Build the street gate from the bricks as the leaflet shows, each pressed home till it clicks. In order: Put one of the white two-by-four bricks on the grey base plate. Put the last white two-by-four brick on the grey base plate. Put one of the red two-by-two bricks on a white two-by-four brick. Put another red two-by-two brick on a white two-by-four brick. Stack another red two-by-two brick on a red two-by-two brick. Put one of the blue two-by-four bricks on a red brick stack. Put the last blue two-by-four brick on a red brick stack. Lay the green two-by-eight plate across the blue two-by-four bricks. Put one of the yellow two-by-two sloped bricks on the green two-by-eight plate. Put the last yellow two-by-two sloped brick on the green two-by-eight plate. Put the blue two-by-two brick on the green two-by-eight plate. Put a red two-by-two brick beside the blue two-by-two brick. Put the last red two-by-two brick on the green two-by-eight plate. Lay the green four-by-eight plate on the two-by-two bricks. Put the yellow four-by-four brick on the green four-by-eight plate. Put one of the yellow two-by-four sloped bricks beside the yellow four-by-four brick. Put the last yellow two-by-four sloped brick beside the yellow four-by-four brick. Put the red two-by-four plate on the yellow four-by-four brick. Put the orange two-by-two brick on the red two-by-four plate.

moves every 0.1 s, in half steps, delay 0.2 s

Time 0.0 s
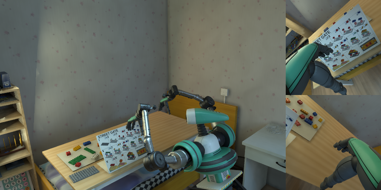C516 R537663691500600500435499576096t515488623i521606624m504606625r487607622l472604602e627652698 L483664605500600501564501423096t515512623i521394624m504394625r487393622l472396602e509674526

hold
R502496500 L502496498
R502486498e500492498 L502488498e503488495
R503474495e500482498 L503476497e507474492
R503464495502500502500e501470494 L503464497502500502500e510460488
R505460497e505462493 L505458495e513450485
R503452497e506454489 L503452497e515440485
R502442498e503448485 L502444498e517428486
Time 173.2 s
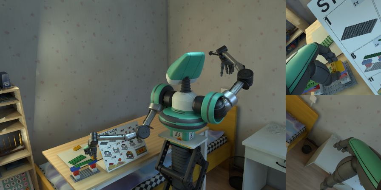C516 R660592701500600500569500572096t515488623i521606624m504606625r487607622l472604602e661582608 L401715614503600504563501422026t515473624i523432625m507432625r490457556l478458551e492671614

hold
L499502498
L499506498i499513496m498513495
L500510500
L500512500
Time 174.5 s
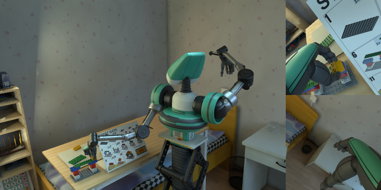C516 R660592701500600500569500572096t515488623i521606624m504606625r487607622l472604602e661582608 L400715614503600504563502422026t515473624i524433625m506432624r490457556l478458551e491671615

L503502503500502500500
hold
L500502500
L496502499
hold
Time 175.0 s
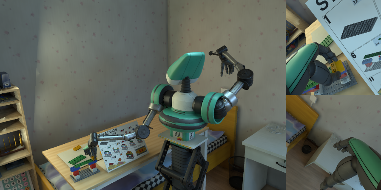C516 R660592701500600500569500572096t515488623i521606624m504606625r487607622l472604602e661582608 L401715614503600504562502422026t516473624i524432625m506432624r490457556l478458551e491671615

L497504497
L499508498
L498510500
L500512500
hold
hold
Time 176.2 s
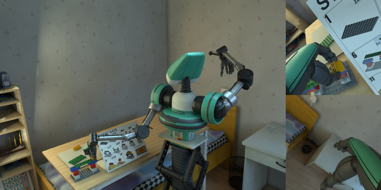C516 R660592701500600500569500572096t515488623i521606624m504606625r487607622l472604602e661582608 L400715614503600504561502421026t516473624i524432625m506432624r490457556l478458551e491671615

L498502500
L497504497
hold
L497502497
L497506497
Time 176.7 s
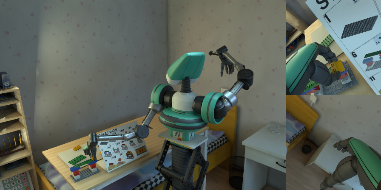C516 R660592701500600500569500572096t515488623i521606624m504606625r487607622l472604602e661582608 L400715614503600505561502420026t516473624i524432625m506432624r490457556l478458551e490670615

L498510500
hold
hold
hold
L500512500
L500518500
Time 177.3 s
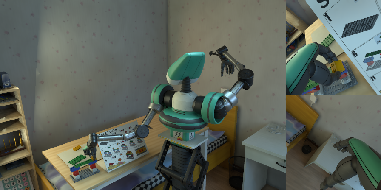C516 R660592701500600500569500572096t515488623i521606624m504606625r487607622l472604602e661582608 L400715614503600505561502421026t516473624i524432625m506432624r490457556l478458551e490670615

L502524500
L502528500
hold
hold
L500526500
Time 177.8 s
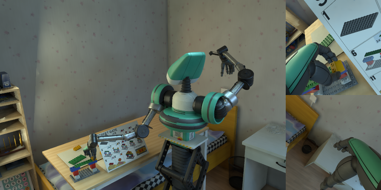C516 R661592701500600500569500572096t515488623i521606624m504606625r487607622l472604602e661582608 L400716614502600505561503421026t516473624i524432625m506432624r490457556l478458551e490670615

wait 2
L500512500t501485496i499507498m500506498
L500500500t501500500i500501500m500501500
L500500500t500501500i500499500m500499500
L500500500t500501500i500499500m500499500
Lt500501500i500498500m500498500
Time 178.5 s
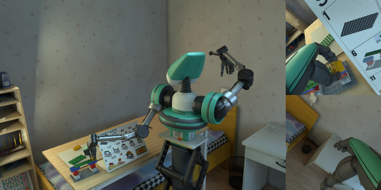C516 R659591701500600500569500572096t515488623i521606624m504606625r487607622l472604602e661582608 L400716614503600504561502421030t516475624i524431625m507431624r490457556l478458551e490670615

Lt500502500i500497500m500497500
Lt500507500i500494500m500494500r500500503l501502502
Lt499506500m500494501r500501504l501502503
Li500497500m500497501r500502507l500502505
L500488500
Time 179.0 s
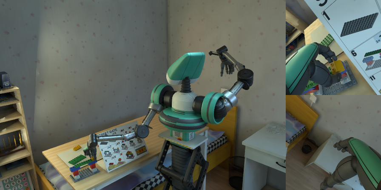C516 R660592701500600500569500572096t515488623i521606624m504606625r487607622l472604602e661582608 L400716614503600504561502421042t515481624i524425625m507424625r490458559l479460554e490670615

L500466500t500501500i500499500r499500503
L494450509500494500500r500500502l501500502
L484446525500486500500m500499500r500500502
L469452552498478500500l500500502e494500507
L454458579498472500500r500500502l500500502e485496511
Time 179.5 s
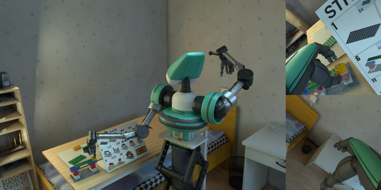C516 R660592700500600500569500572096t515488623i521606624m504606625r487607622l472604602e661582608 L398708616503600505564502423044t515482624i524424625m507424625r490459564l479461558e490670614

L446464598498470500500
L448468607500468502500
L465474611500468502500
L495482614498468501500
L531494610498468501500e531548549
